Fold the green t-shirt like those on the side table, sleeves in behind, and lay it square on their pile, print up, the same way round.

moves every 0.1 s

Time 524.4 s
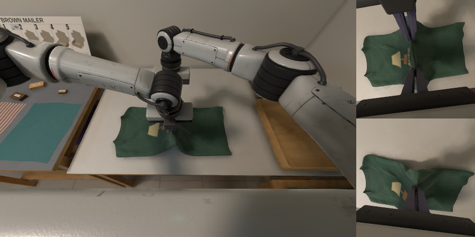C556 R494614343500599487600500500006e551542303 L494614314500598520600500500007e421531302 E500556

hold
hold
hold
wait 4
R500494500 L500494500
R500488499 L500488499
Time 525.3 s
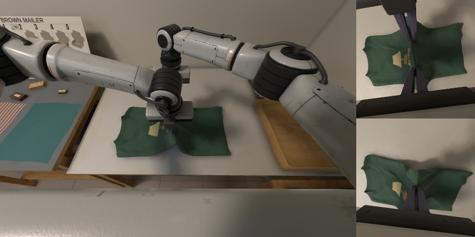C556 R495613342501599487600499500006e551542303 L494612313500598520600500500007e421530302 E500556

R500484499 L501485499
R500484499 L500485499
R500485500 L500485499
R500484499 L500484500
R500483499 L500483499
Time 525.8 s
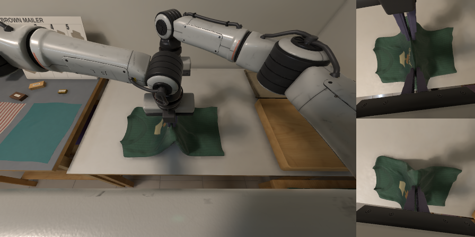C556 R494604342500599487600500500006e552537303 L494604313500598520600500500007e420526302 E500556

R500482498 L500483498
R500482498 L500482498
R500482499 L500482499
R500481499 L500481499500501500500
R499480498 L500481498
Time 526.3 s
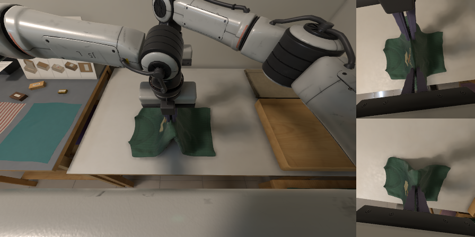C556 R494593341500599487600500500006e553533303 L494594312500598520600500499007e419521301 E500556

R500480497e502487499 L500480498
R500480497500501501500e503486500 L500480498
R500480498 L500480498
R500479498 L500479498
R500479497 L500479497500501500500e500484496
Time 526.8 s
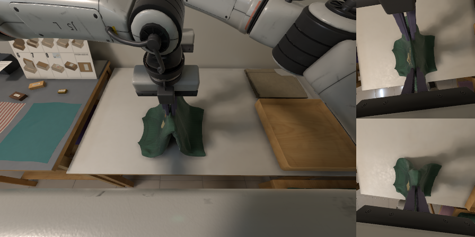C556 R494582340499599487600500499006e554526303 L494582311500598520600500499007e419515299 E500556

R500478497500501500500 L500478497e500485496
R501477496 L500477496500501500500
R501477497500501500500 L500477496
R501478496 L500477496500501501500
R501478496500501500500 L500479496
